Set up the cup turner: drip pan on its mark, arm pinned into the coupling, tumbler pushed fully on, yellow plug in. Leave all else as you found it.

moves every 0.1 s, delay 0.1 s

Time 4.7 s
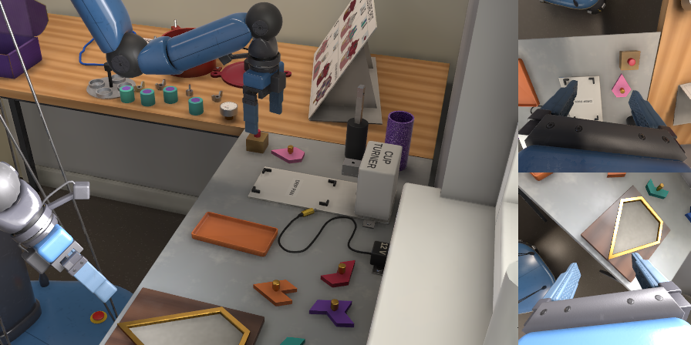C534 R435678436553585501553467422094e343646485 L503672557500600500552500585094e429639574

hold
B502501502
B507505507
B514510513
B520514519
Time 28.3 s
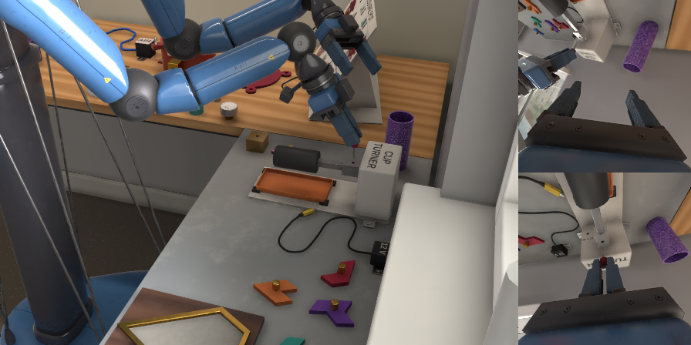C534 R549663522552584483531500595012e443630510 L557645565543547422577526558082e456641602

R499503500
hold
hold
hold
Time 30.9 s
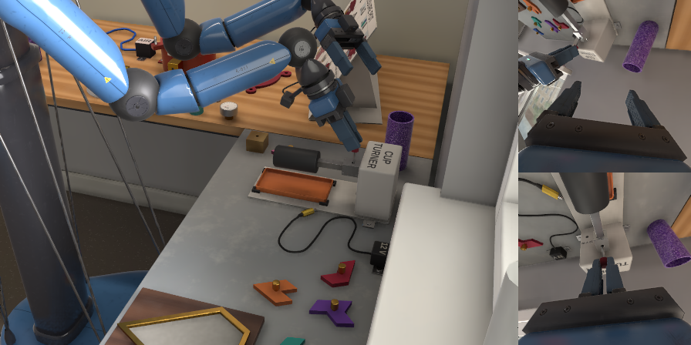C534 R549665522552584483531500595012e443630510 L557645565543547422577526558082e456641602

R498497500
R499498500
hold
hold
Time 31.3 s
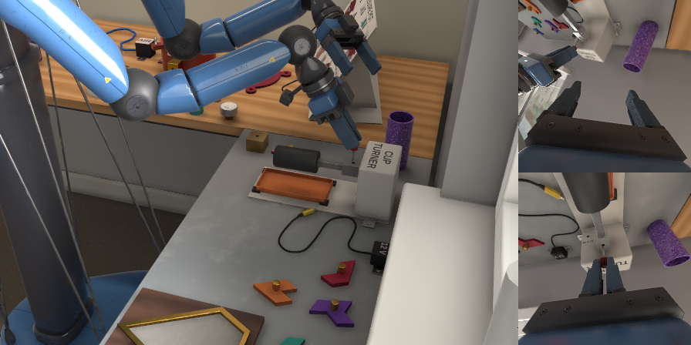C534 R549664522551584483531500595012e443630510 L557645565543547422577526558082e456641602

hold
R501502500501500500500
R502503500
R502504500
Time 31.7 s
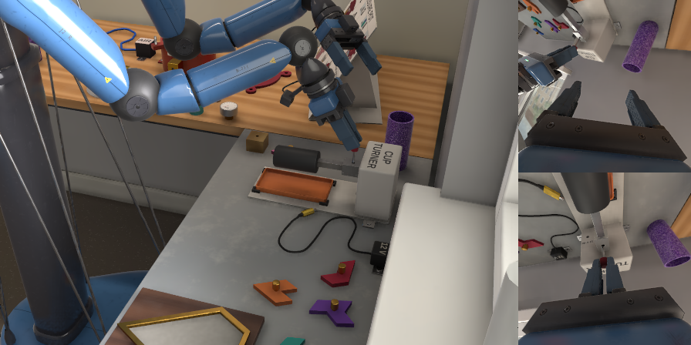C534 R549665522551584484531499595012e443630510 L557645565543547422577526558082e456641602

R501504500
R500506500
R500508500
R500510500
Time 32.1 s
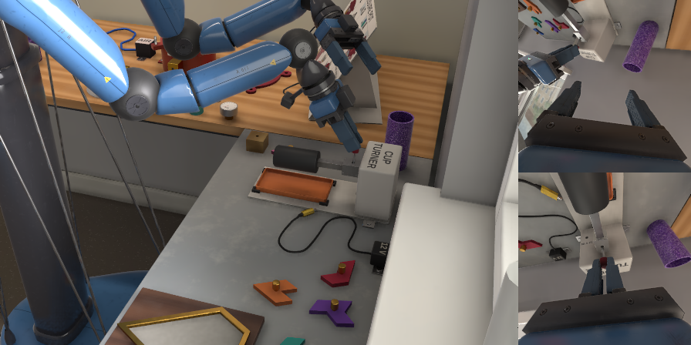C534 R549666522552584484531499595012e443630510 L557644565543546422577526558082e456641602

R500512500
R500512500
R499512500
R499513500
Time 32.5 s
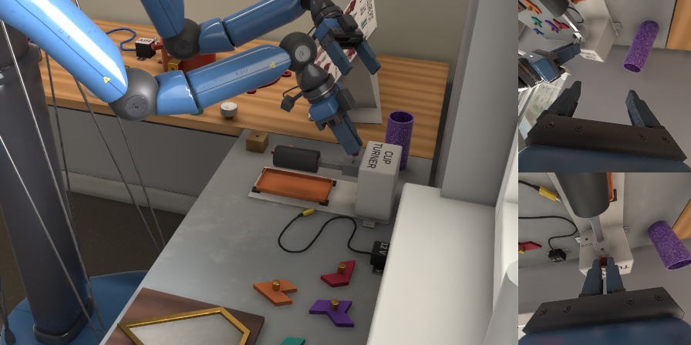C534 R549668522552584483531499595012e443630510 L557644565543546422577526558082e456641602

R499514500
R500513500
R500513500
R500513500
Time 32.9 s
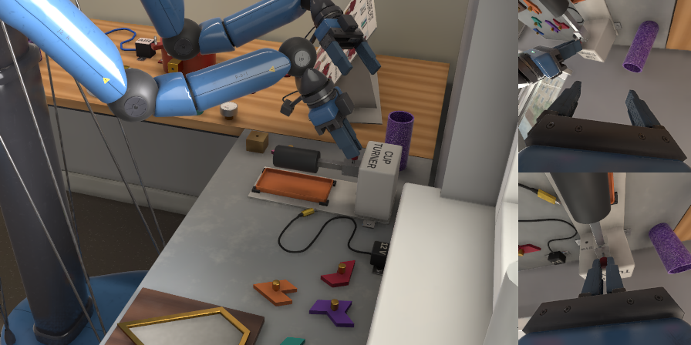C534 R549670522552584483531499595012e443630510 L557644565543546422577526558082e456641602

R500513500
R499513500
R499513500
R499513500
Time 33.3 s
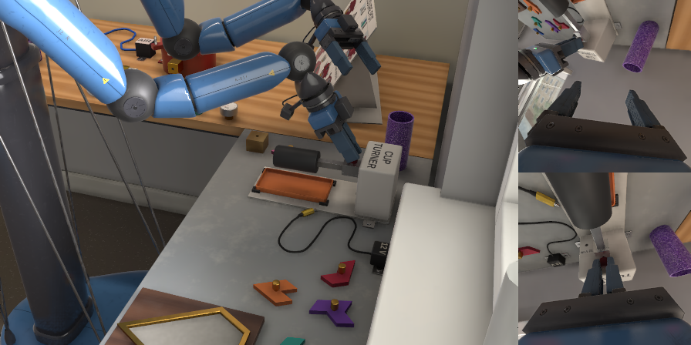C534 R549673522553583483531499595012e442630510 L557644565543546422577526558082e456641602

R500513500
hold
R501501500500500501500
hold
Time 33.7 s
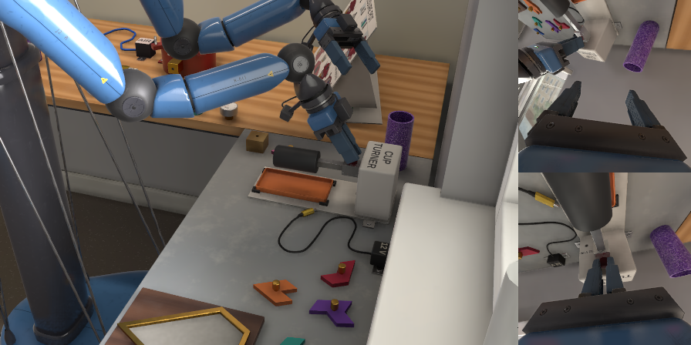C534 R549673522553583483531499595012e442630510 L556644565543546422577526558082e456641602

hold
hold
hold
hold
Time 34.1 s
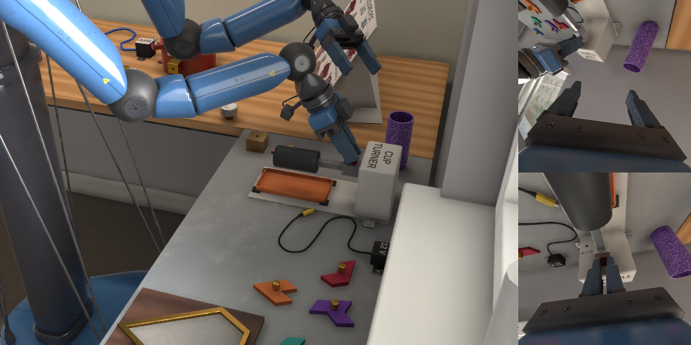C534 R549673522552584483531500595012e442630510 L557644565543547422577526558082e456641602

R500501499501500501512 L505507497499500498500
L510515493497499494500
L514523490493497486500
L517529489490492479500
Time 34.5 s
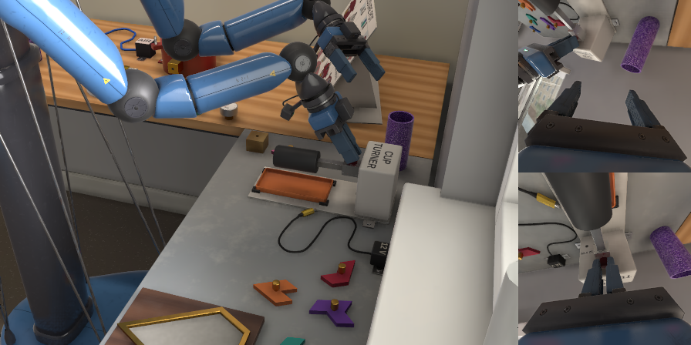C534 R549673522552584484531499595012e442630510 L561650562548537421579520558082e454642601

L518535493492485479500
R500499500 L517538498497479482500
R496494502 L514538502502477488500
R492489502 L511534504505480493500
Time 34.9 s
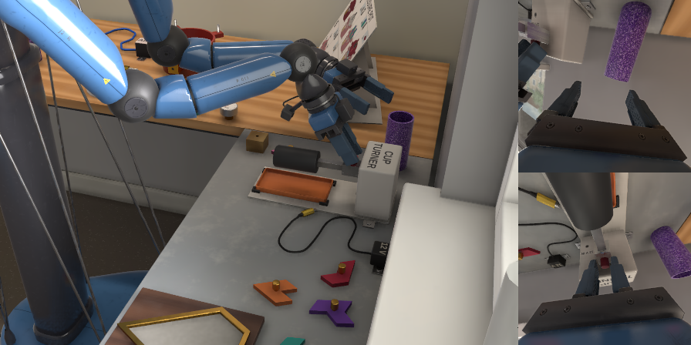C534 R549673522551584484531499595024e442630510 L568664560572518433567506574082e447644599

R490488499 L507523503504488497500
R488489494 L503512502502494500500
R484494481 L502504501
R480499467
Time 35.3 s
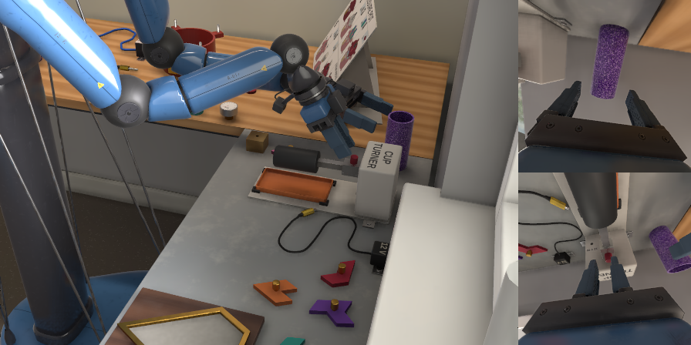C534 R544668521552584484531499595024e439632509 L571673562583518446554500584082e444644597

R478502457
R477502453
R480502456
R485502464
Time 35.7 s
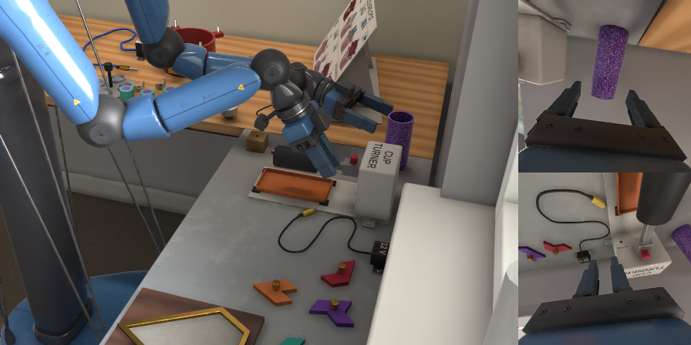C534 R535669502552584484531499595024e429639501 L571673562583518446554500584082e444644597

R491502477
R496501489
R499501496
hold
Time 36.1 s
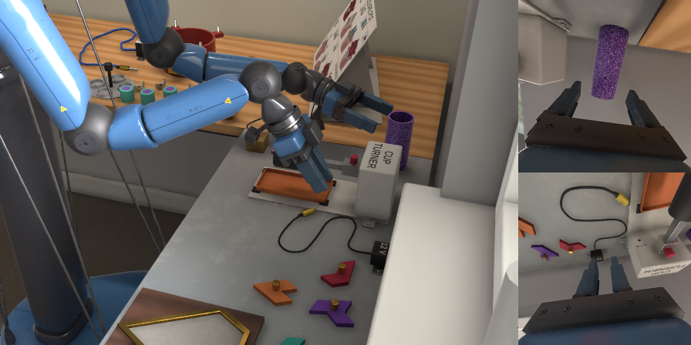C534 R531669493552584484531499595024e424641498 L571673562583518446554500584082e444644597

hold
hold
L506501496
L512503492500500499500
L517504489
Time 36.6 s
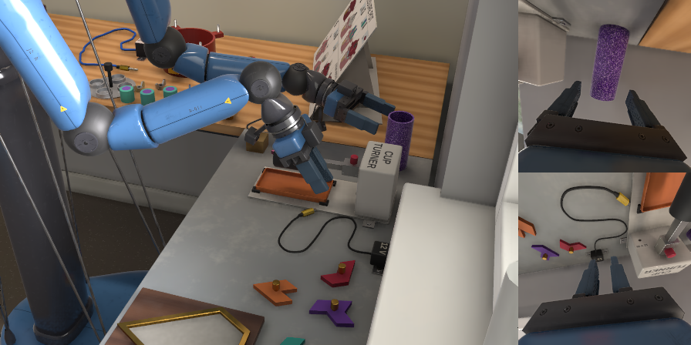C534 R531669493552584484531499595024e424641498 L572673560583517446555500584082e446644597

L520505488
L518503489
L513502491
L508501495
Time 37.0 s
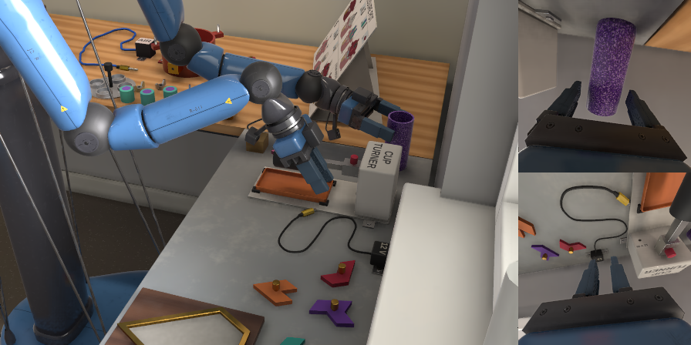C534 R531670493551584484531499595024e424641498 L580675556583517446554500584082e455641595

L504501497
hold
hold
hold
L500499500500501500460
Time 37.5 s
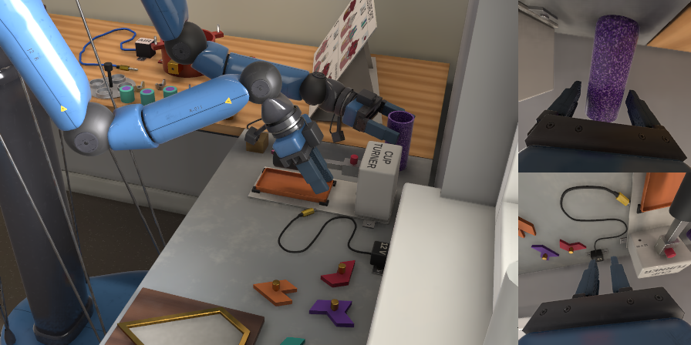C534 R531669493551584484531499595024e424641498 L582675554583517446554500584082e458640595

L500499500500501500460
L500500500500500500460
hold
L499499499500500501460
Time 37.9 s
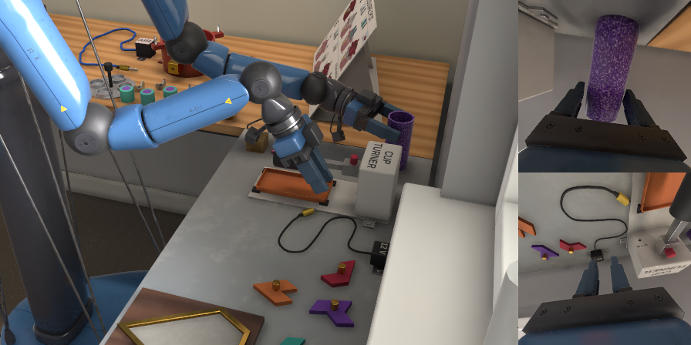C534 R531669493551584484531499595024e424641498 L582675554582517446555500584056e458640595

L499499499500500501460
L500499500500500500490
L500499500500500500490
L500493500500500500490
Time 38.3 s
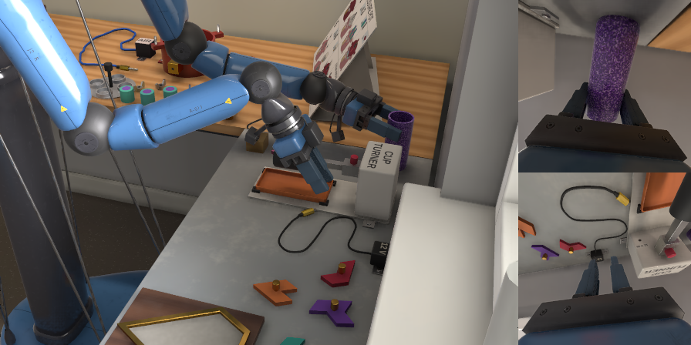C534 R531670493551584484531499595024e424641498 L582675554582518446555500584056e458640595

L499488500
L495486502499502501500
L487485505497505504500
L473484509494509511500
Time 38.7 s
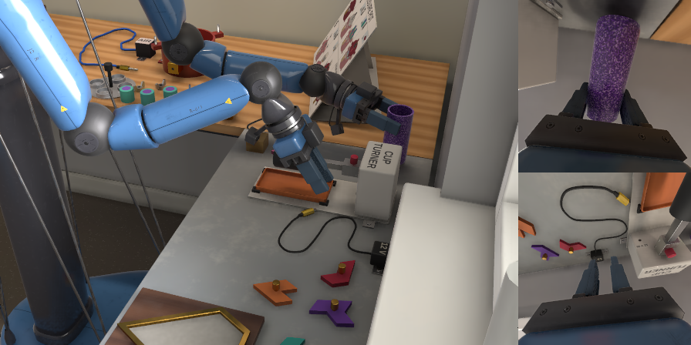C534 R531670493551584484531499595024e424641498 L580671555581519444557502582055e456641595

L459485512492513518500
L447488512492515523500
L439492508492517526500
L436497503492517528500
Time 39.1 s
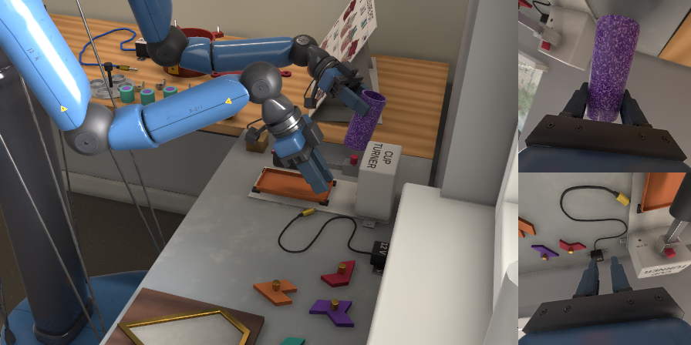C534 R531669493551584484531499595024e424641498 L561665559561532427567529569055e447644599

L435501499494517529500
L435505494496516530500
L435508490498516531500
L435511486500516530500
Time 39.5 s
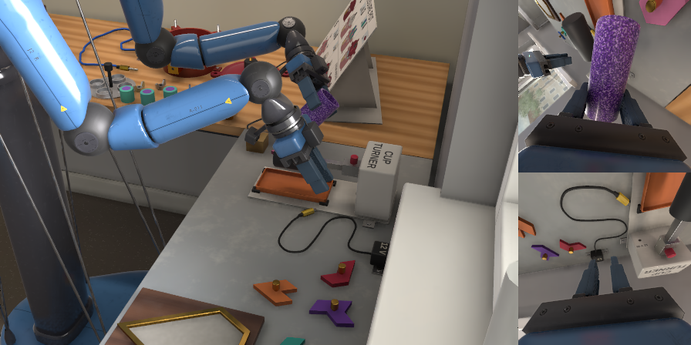C534 R531670493551584484531499595024e424641498 L533666558525546414560562550055e440645600

L436514482501515530500
L439517476503514530500
L444519472505514529500
L456520470506513526500
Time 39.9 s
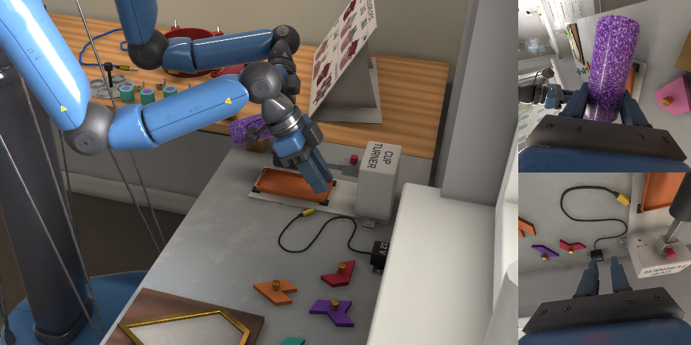C534 R531669493551584484531499595024e424641498 L506673550484551415536583543055e436646599

L470520469507511522500
L489515473505507515500
L505508480502504508500
L510503488501502503500
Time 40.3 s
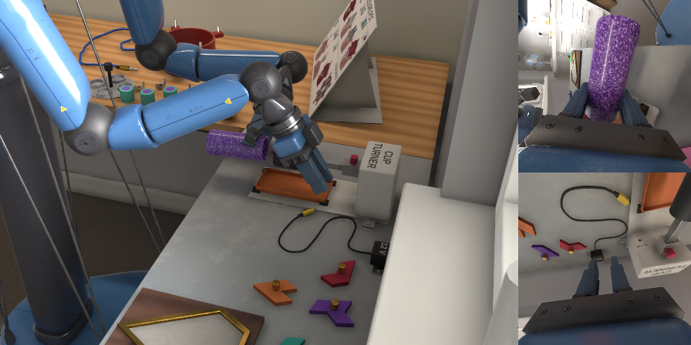C534 R531670493551584484531499595024e424641498 L496681538459550424518587547055e440645596

L507500495
L503499498500500500500
hold
hold
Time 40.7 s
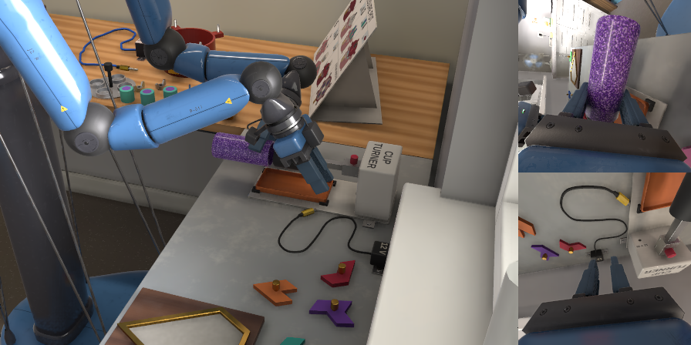C534 R531670493551584484531499595024e424641498 L499681536457550424517586547055e446644595

hold
L503500499
L507501497
L509501496
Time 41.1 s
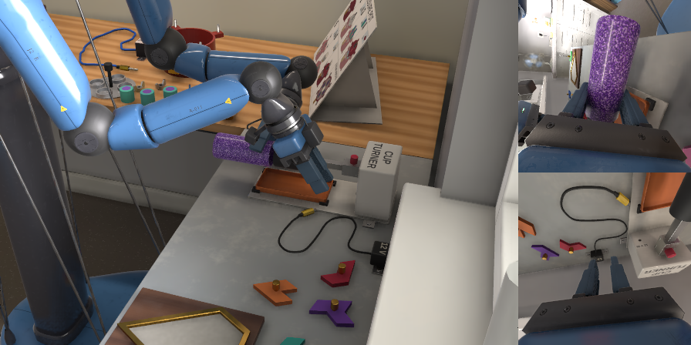C534 R531669493551584484531499595024e424641498 L500681535457550424517587547055e446644595

L510500496
L511499496
L513498496
L517498495
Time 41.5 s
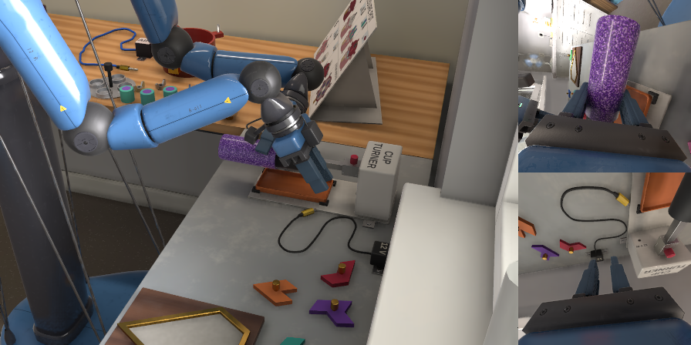C534 R531669493552584484531499595024e424641498 L503682534456549425517587547055e451643594

L519498494
L517498495
hold
hold
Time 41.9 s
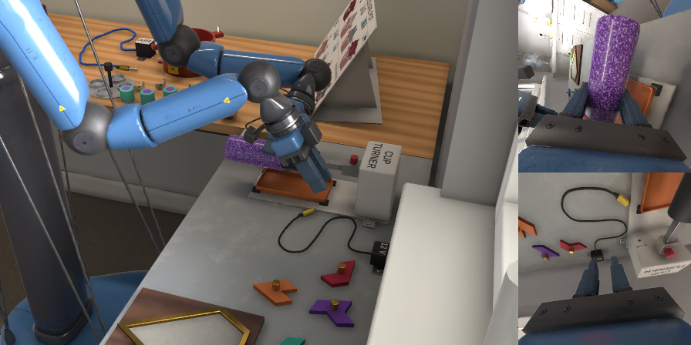C534 R531669493552584484531499595024e424641498 L506681533456549425517587547055e455641593

L507498498
L508498498
L512498497
L518498495
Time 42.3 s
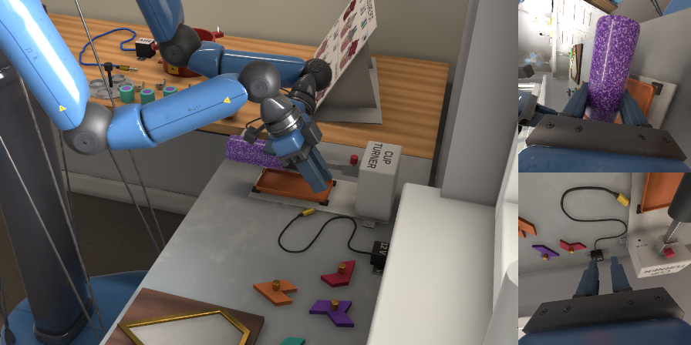C534 R531669493552584484531499595024e424641498 L507681533456549425517587547055e455641592

L524498493
L528498491
L529498491
L529498491
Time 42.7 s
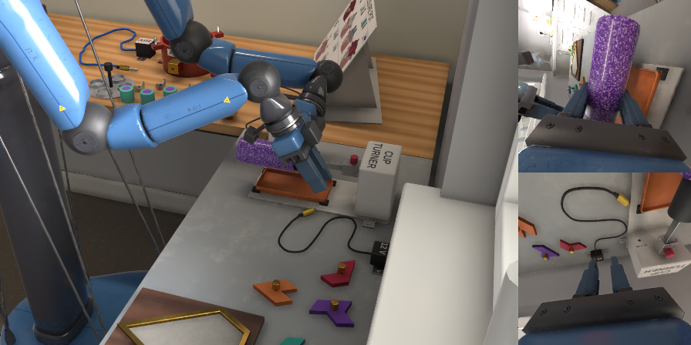C534 R531669493552584484531499595024e424641498 L513681530456549425517587547055e462638591

L529498491
L529498491
L529497491
L529498491
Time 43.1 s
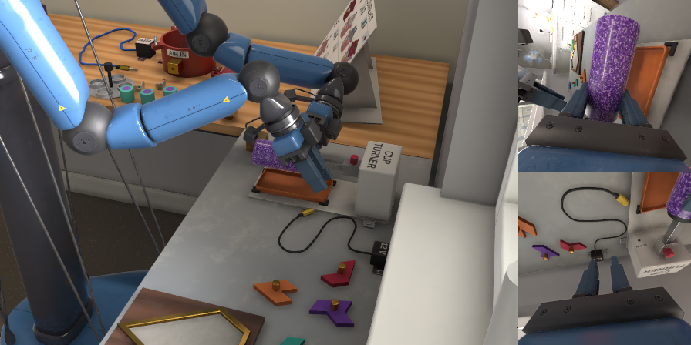C534 R531669493552584484531499595024e424641498 L522681528456549425517587547055e472633589

L526499492
L523499493
L521498494
L520497494
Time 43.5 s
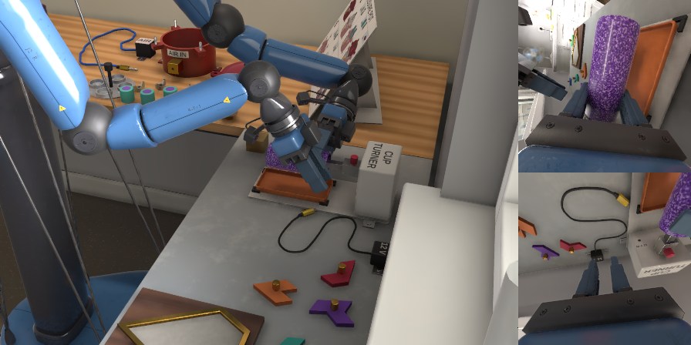C534 R531669493552584484531499595024e424641498 L529681525456549425517587547055e481627586

hold
hold
L508498498
L504499499
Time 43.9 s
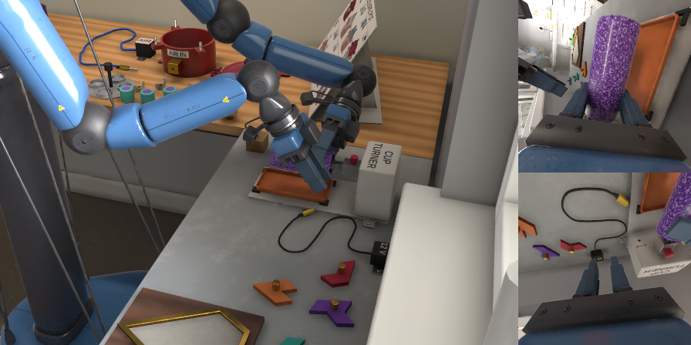C534 R530669493552584484531499595024e424641498 L530681525456549425517587547055e484624585

hold
L504499499
R500500500 L504499499
hold
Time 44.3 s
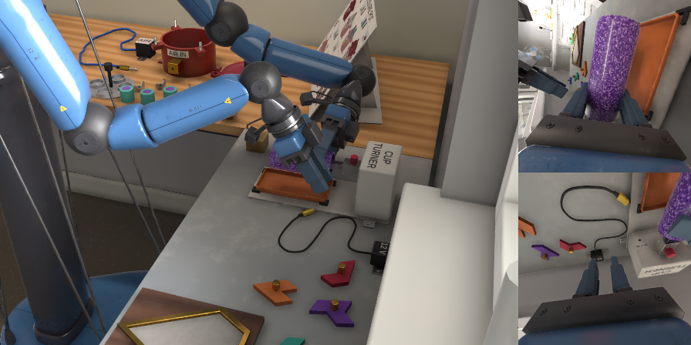C534 R531669493552584484531499595024e424641498 L530681525456549425517587547055e483626586

R500501500 L504499499500499500515
R498506503500497502500 L502500499500500500500
R496512507499493504500 L500500500
R494517510499486508500
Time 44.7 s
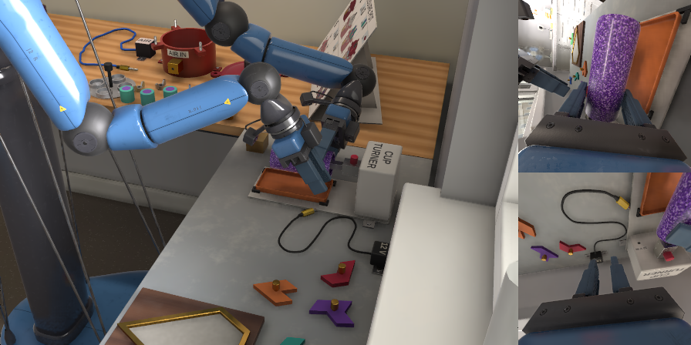C534 R530672494550586486527501596024e423641498 L530681525456549425517587547070e483625586

R492519512499479511500
R491519513499475513500
R490519513498473515500 L500499501
R490518512498472515500 L503496506
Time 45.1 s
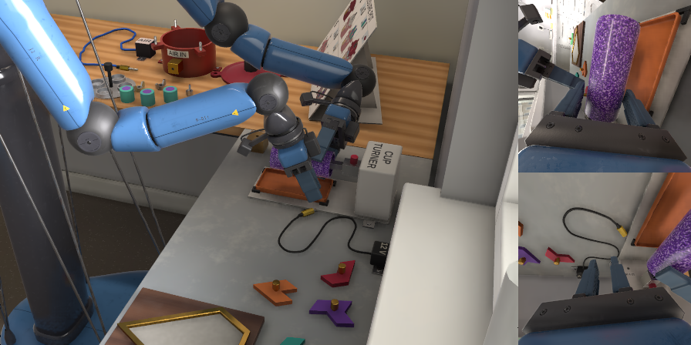C534 R527680499537593498496504600024e425640497 L530681525457549425517587547070e482626586

R490517512499473515500 L507492512
R490515513499477513500 L510489516
R491512513499482510500 L510488519
R493508510499489506500 L508490517500500499500
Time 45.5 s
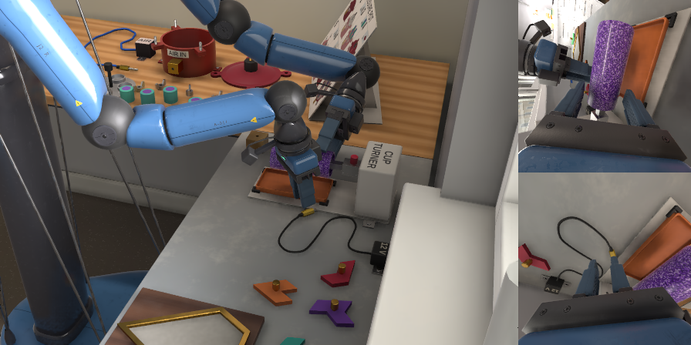C534 R523687505517598506458502591024e433637497 L534678530457549425517587547070e484625588

R495504507500495503500 L504494514500500496500
R497502503 L499498515501501487500
L496500519503501479500
L494501523504501473500
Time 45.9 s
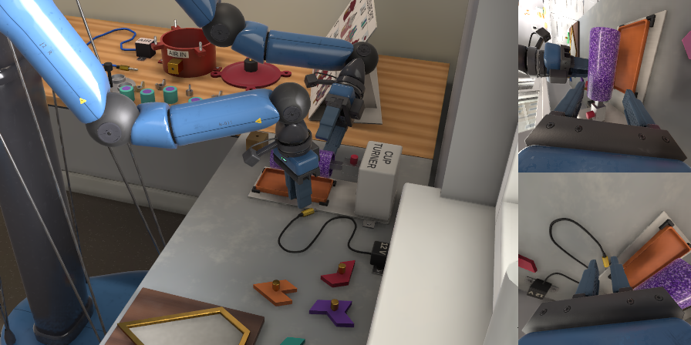C534 R521689507512599507452500588024e434636498 L535676538463556426529583548070e480628591

L494500525505502468500
L494497524506502466500
L495495524507502466500
L495494523509503466500
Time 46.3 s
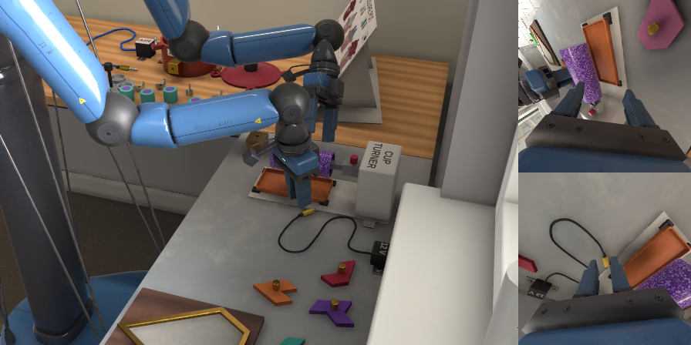C534 R521689507512599507452500588024e434636498 L532675550498574433568550554070e454642596

L495492522510503466500
L495490521510502470500
L494488520509501476500
L495491514506500485500
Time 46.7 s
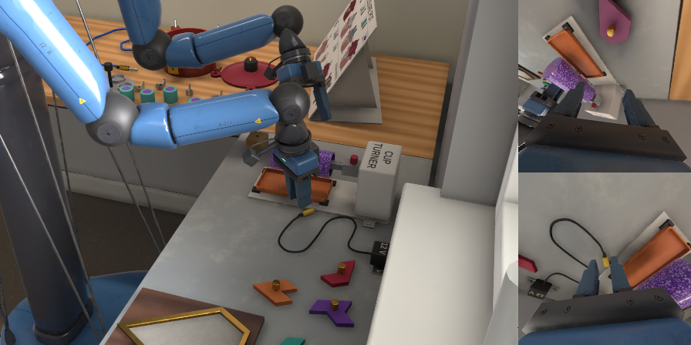C534 R521689507512599507452500588024e434636498 L530672558528577443583511555070e438645597

L496495508503500494500
hold
L500500501500500500500
hold
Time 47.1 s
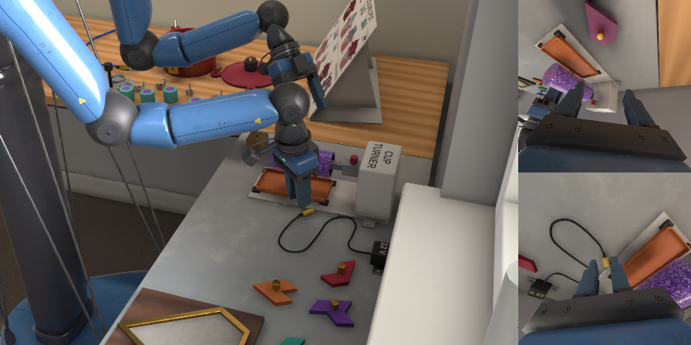C534 R521689507512599507452500588024e434636498 L529670562535577446583500555070e431646598

hold
hold
hold
R501509501
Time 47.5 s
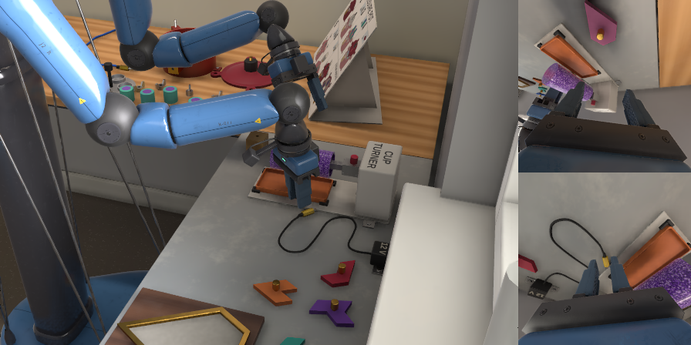C534 R521689507512599507452500588024e434636498 L529670562535577446583500555070e431646598

R502518502
R503520502
R502518501
R501513500
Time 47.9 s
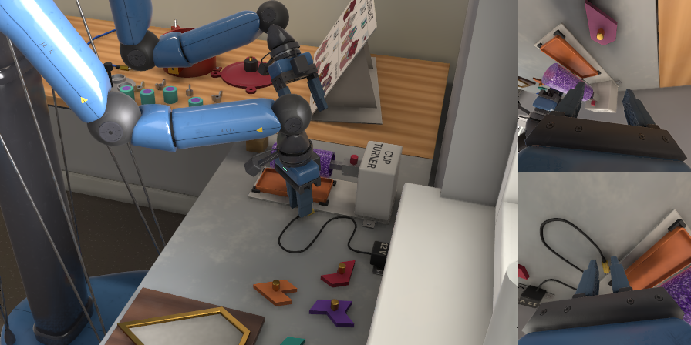C534 R522696508512599507452500588024e435636499 L529670562535577446583500555070e431646598

R500506500
R500502500
hold
R500500500
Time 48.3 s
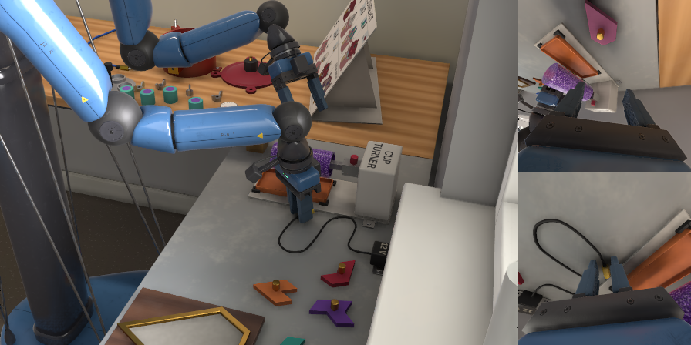C534 R522699508512599507452500588024e435636499 L529670562535577446583500555070e431646598

hold
R500499500500500500476
hold
hold
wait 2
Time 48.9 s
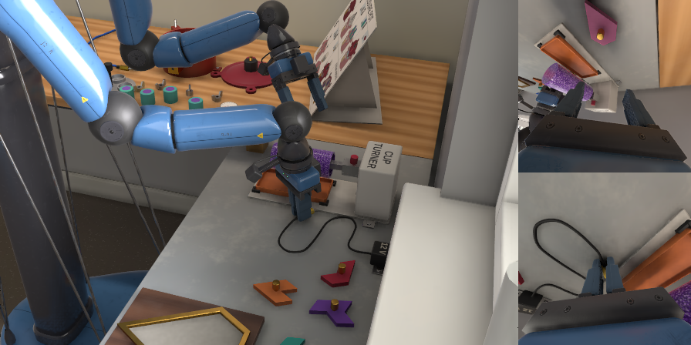C534 R522699508512599507452500588011e435636499 L529670562535577446583500555070e431646598

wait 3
R500499500
R500492500
R500484500
R504484501503503500500
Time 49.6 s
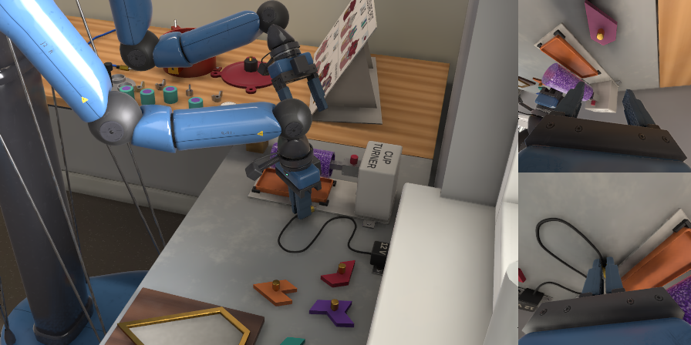C534 R522696508512599507452500588011e435636499 L529670562535577446583500555070e431646598

R508487502508507500500
R514489503515513500500
R519491505521519500500
R519493508524522500500
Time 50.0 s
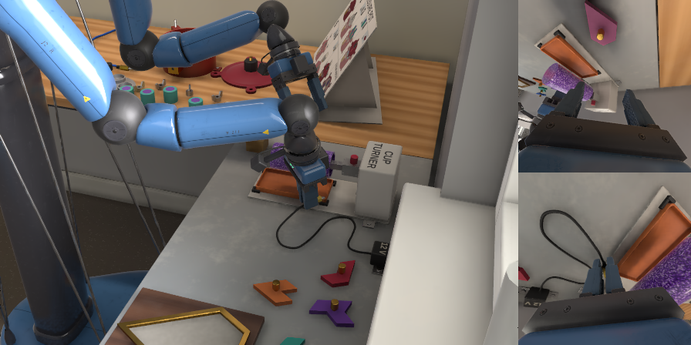C534 R527691509514597521465485593011e438634497 L529670562535577446583500555070e431646598

R517494509526524501500
R514497510526525502500
R512498511525524503500
R509500510523522503500
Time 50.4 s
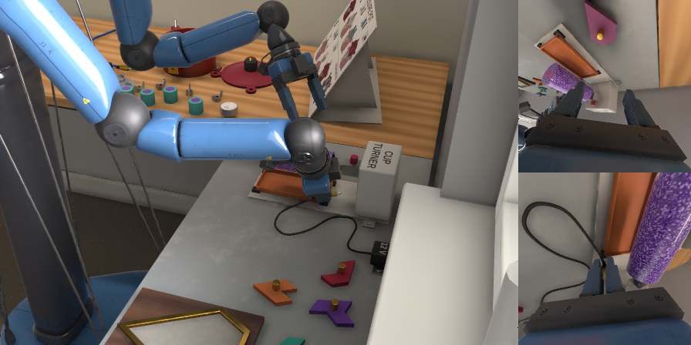C534 R534689513525583549500449586011e440633492 L529670562535577446583500555070e431646598

R506501509520519503500
R505502505513512502500
R506501502506506501500
R506500500
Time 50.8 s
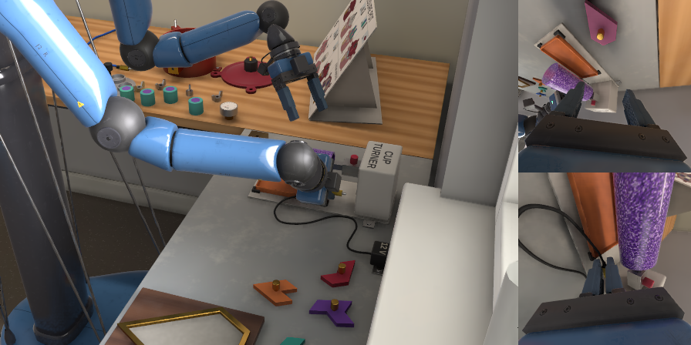C534 R537690516535571562521430568011e438634490 L529670562535577446583500555070e431646598

R505499499
R504499498
R503500498
R503500499
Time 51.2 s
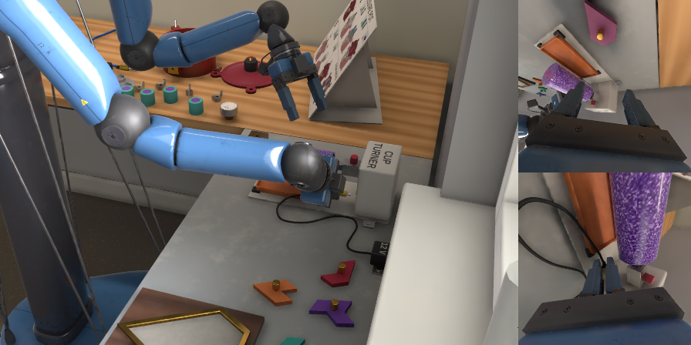C534 R539690516535570562522430568011e440633490 L529670562535577446583500555070e431646598

hold
R501500500
R501500500
hold
